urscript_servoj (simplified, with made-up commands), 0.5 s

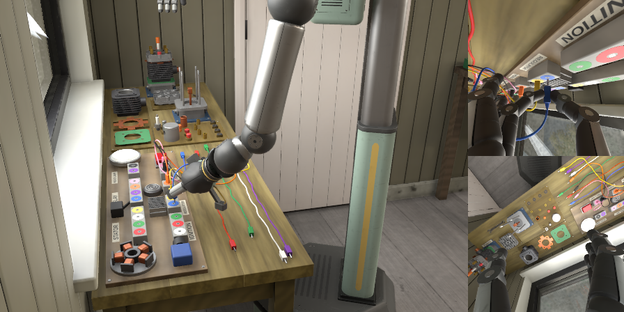R joints 127 -2 -118 79 -68 42 80, 546 40 455, 0 0 -100, 0 100 0, 126, tips 0 -75 145, 23 74 147, 0 74 147, -23 74 147. L joints 38 85 -117 80 38 21 -14, 374 566 74, 70 -32 -65, 44 90 3, 6, tips 0 15 144, 23 -75 146, 0 -9 146, -23 -75 146. Torso joints 909. Base. Camera -33 1587 686, 22 -88 -43, -97 -24 -1
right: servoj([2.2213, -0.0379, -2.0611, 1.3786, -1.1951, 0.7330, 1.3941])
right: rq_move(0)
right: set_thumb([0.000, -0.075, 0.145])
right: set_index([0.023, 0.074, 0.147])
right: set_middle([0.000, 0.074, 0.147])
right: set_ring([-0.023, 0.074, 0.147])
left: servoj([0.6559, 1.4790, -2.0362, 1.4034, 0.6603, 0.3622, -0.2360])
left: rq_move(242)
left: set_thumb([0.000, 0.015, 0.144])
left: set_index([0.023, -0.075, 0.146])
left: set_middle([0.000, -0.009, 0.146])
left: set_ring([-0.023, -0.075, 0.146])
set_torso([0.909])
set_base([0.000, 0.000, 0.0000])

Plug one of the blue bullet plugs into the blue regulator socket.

left: servoj([0.6643, 1.4698, -2.0285, 1.4013, 0.6298, 0.3537, -0.2428])
left: rq_move(255)
left: set_thumb([0.000, 0.004, 0.140])
left: set_index([0.023, -0.076, 0.145])
left: set_middle([0.000, 0.007, 0.138])
left: set_ring([-0.023, -0.076, 0.145])
set_base([0.000, 0.000, -0.0001])
